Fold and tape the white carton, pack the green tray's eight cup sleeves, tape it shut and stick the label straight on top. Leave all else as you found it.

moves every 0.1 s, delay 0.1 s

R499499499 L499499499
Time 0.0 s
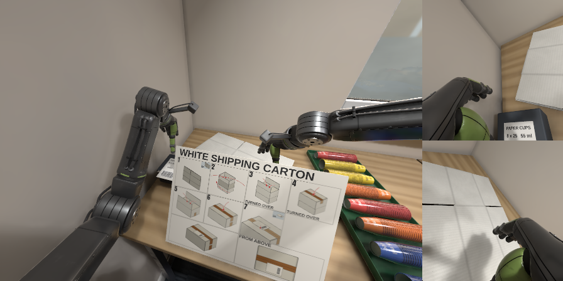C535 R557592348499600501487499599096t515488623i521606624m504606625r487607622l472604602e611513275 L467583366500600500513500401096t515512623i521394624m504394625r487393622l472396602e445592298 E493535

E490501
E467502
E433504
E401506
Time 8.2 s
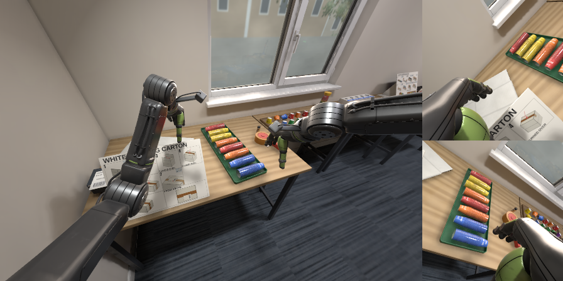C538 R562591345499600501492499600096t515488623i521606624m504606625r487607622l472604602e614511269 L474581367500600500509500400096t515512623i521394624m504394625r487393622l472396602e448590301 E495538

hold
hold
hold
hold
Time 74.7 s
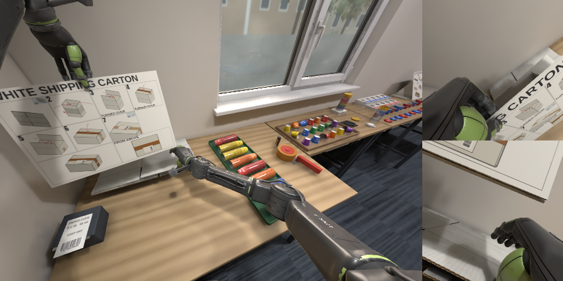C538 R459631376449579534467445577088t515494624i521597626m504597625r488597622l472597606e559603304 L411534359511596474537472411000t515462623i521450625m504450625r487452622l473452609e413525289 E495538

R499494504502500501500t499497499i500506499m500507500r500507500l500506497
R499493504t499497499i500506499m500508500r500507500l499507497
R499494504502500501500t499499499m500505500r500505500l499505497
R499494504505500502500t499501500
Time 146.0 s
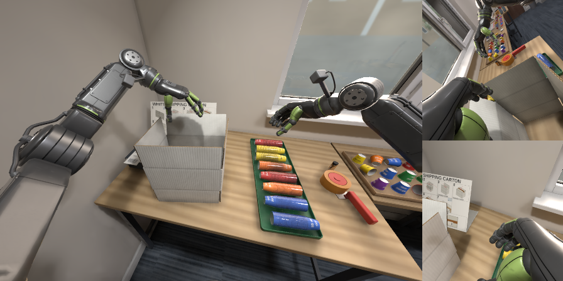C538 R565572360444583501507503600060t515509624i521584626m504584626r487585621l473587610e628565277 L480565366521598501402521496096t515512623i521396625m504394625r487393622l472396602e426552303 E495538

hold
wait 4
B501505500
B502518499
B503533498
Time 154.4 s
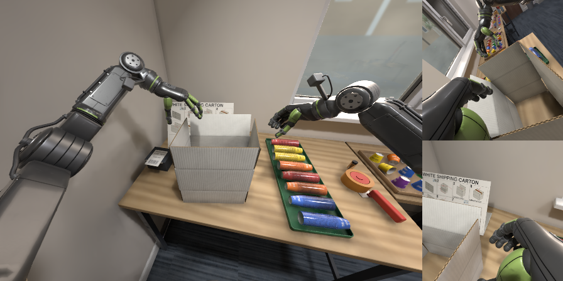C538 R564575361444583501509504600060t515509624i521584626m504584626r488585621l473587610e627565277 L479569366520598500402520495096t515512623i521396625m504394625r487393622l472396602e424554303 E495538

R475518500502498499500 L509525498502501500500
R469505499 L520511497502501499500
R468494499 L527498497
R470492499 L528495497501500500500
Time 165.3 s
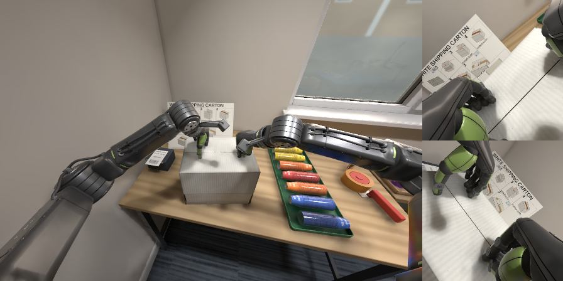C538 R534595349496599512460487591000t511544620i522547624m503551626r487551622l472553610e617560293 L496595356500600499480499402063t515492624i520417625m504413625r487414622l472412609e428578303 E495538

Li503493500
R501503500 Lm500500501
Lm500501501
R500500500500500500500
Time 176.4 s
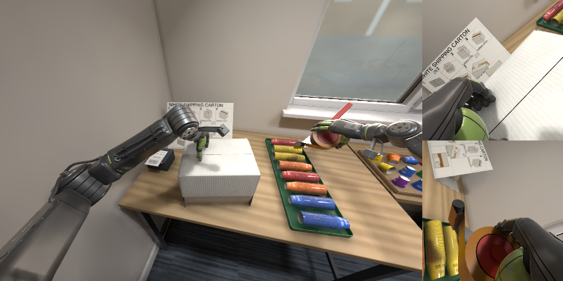C538 R633597377511583554433466566096t515492623i522612621m505609625r488605622l472601604e633564264 L496596353500600502479502402062t515491624i521414626m504415625r487414622l472412609e425579302 E495538

R457486487517478487500t495520501i497465507m499484501
R458486485517479486500
R460486483517481484500
R463486482518484483500 Li500501499
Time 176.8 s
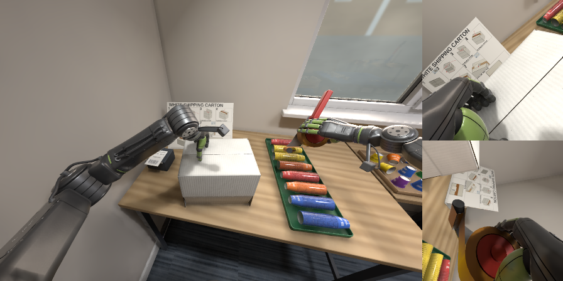C538 R612590372503563578407473526096t515492623i522612621m505609625r488605622l472601604e636563256 L496596353500600502479502402062t515491624i521414626m504414625r487414622l472412609e425579302 E495538

R466488480517486483500
R470489480516489483500 Lt499498501
R475490482515491483500
R480491484513493484500 Li500500501m500502502
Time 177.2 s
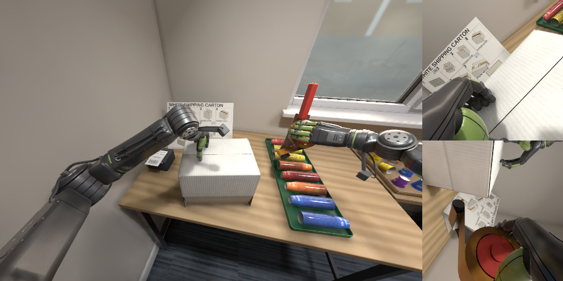C538 R599585365501541591400495504096t515492623i522612621m505609625r488605622l472601604e637558248 L496596354500600502479502402061t515491625i521415625m504414625r487414622l472412609e425579302 E495538

R483492486511495487500 Lt499499500
R486494487509496489500
R490495490507497491500t496520501i497464507
R495496495
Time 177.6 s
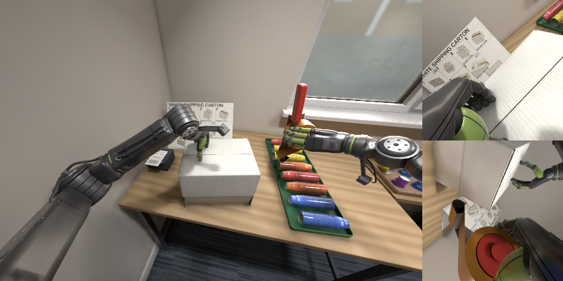C538 R593582359501527596401513497096t515492623i522612621m505609625r488605622l472601604e638556245 L496595354500600502479502402061t515491625i521415626m504414625r487414622l472412609e425579302 E495538

Lt500500499
hold
hold
Lm501502501
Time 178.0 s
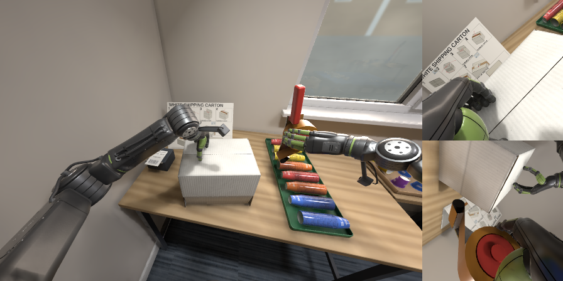C538 R592582358501524597402517497096t516492624i522612621m505609625r488604622l472601604e638555243 L496595354500600502479502402062t515491624i521415626m504414625r487414622l472412609e425579302 E495538

hold
R498498500
Lt500500501
R498498500t496520501i496463507r504491502 Li500499500
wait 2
Li500499499
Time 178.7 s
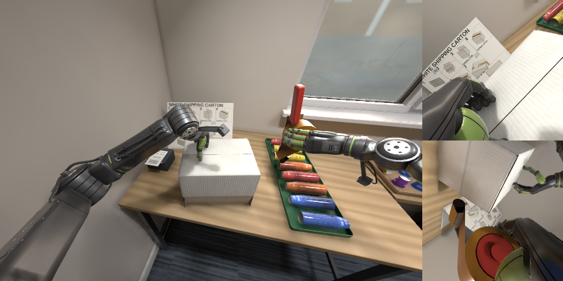C538 R592582359501524597402517497096t517492624i521612621m505608625r488604623l472601604e638555244 L496595354500600502479502402062t515491625i521415626m504414625r487414622l472412609e425579302 E495538

L500510499
L501510501m500502501 B498502500
L503510502 B496504500
R498497499501500500500 L504510503i500500501 B495506499
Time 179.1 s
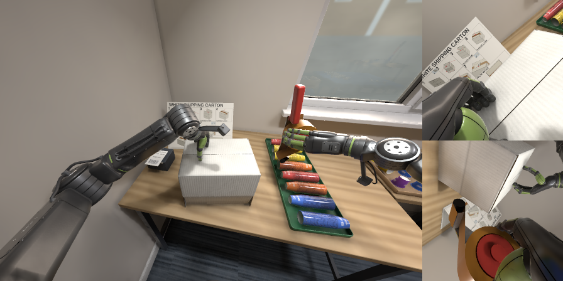C538 R591582358501524597402517497096t517492624i521612621m505608625r488604623l472601604e637555243 L496596354500600502479502402063t515493625i521414625m504416625r487414622l472412609e426579302 E495538

L505510504t500499500 B494508499
L507510506 B493509500
Rt493520501i497463507m500485501 L508510507i500501500m501500502 B492510500
L509510508 B492511499
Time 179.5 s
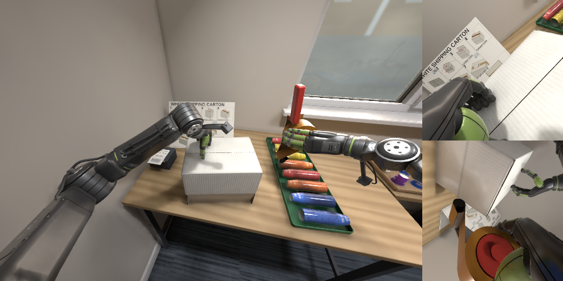C538 R591582358501524597402517497096t517492624i521612621m505608625r488604623l472601604e637555243 L500596357500600502479502402063t515492625i521414626m504415625r487414622l472412609e430578303 E495538

L509510508 B491512499
L509510509 B491512499
L509510509t500498499 B491512500
L509510509m500499501 B491512500
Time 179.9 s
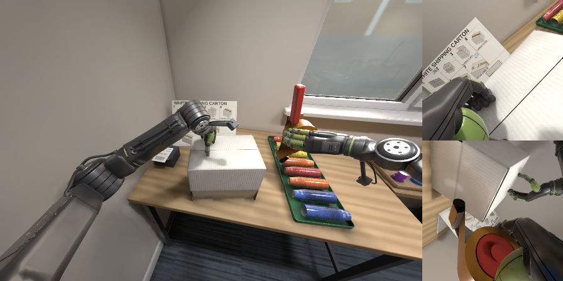C538 R591582359501524597402517497096t517492624i522612621m505608625r488604623l472601604e637555243 L504595362500600502479502402062t516492625i521415625m504416625r487414622l472412609e435577305 E495538

L509511509 B491511499
L508511508t499499500 B491510499
L507510507m500500502 B492509500
L506510506 B494508500
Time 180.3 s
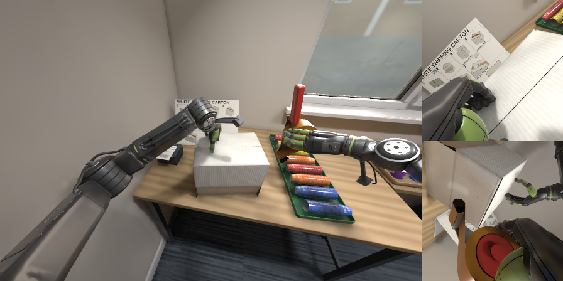C538 R592582359501524597402517497096t517492624i522612621m505608625r488604623l472601604e637555243 L508596366500600502479502402063t515491624i521414625m504414625r487414622l472412609e440575306 E495538

L504510505 B495507499
L503510504497499500500t499500501 B496506499
L501510502i500501500 B497504500
hold
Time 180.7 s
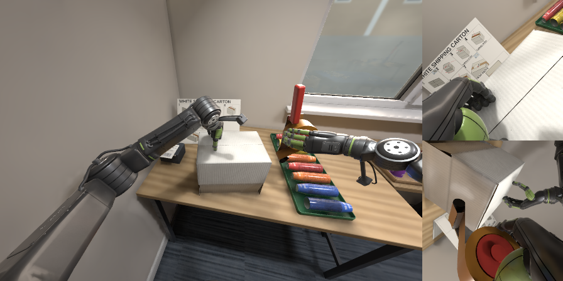C538 R592582359501524597402517497096t517492624i522612621m505608625r488604623l472601604e638555244 L511595368500600502480502402062t515491624i521415625m504414625r487414622l472412609e443575307 E495538

hold
L498511500m500502501
Lt499502500i500499500
Rt492521501i498462507r505491502
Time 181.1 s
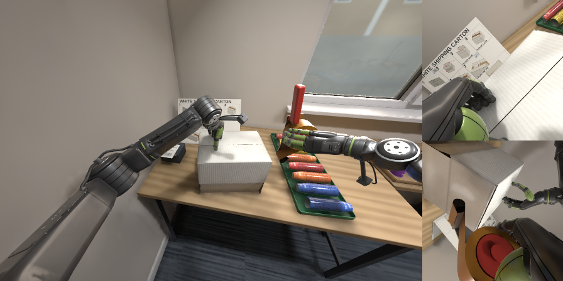C538 R592582359501524597402517497096t517492624i522612621m505608625r488604623l472601604e638555244 L511595369500600502480502402062t515491625i521415625m504414625r487414622l472412609e443574307 E495538

hold
hold
R492502509 L499499499500500500500
R485506518500500501500 Lm500501502
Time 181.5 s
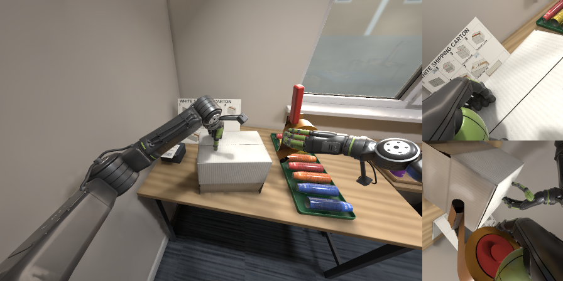C538 R591582359501524597402517497096t516492623i523612621m505608625r489605623l472601604e638555244 L511595369500600502480502402062t515491625i521415625m504414625r487414622l472412609e443574307 E495538

R482507522499500502500
R482505519
R480502510 Lt500502500m500502500
R478500501t495521501r503490502
